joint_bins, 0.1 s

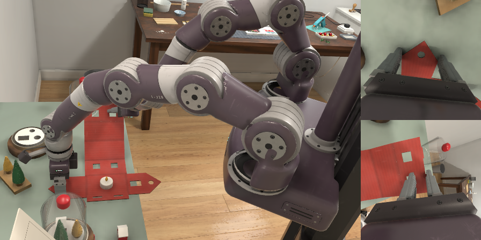R joints -29 33 60 63 71 -42 82, 562 -75 148, 73 -32 -60, 38 -54 75, 26. L joints 0 74 21 47 0 38 -145, 565 192 12, 0 0 -100, 58 -82 0, 86. Torso joints 806. Base. Camera 77 770 800, 23 -79 -57, -92 -37 15

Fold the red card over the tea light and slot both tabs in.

122 130 128 128 130 117 127 0 128 128 128 128 128 128 128 205 128 128 128 128
